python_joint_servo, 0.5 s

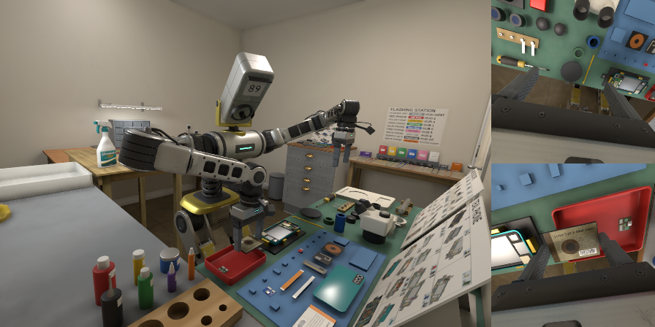R joints 110 59 -118 132 -90 75 -108, 325 -213 51, 0 0 -100, -4 -100 -1, 83. L joints 124 49 -100 99 -66 102 -129, 419 228 257, 0 0 -100, 0 -100 0, 110. Torso joints 336. Base. Camera 707 -707 430, -63 75 -22, 76 65 6
right.servo_j([1.912, 1.038, -2.056, 2.302, -1.568, 1.311, -1.878])
right.gripper.move(0.083)
left.servo_j([2.160, 0.852, -1.751, 1.726, -1.147, 1.774, -2.258])
left.gripper.move(0.110)
torso.move(0.336)
base.move(0.000, 0.000, 0.000)

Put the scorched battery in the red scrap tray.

right.servo_j([1.909, 1.164, -2.088, 2.303, -1.610, 1.330, -1.993])
right.gripper.move(0.081)
left.servo_j([2.159, 0.852, -1.752, 1.728, -1.148, 1.773, -2.256])
torso.move(0.337)
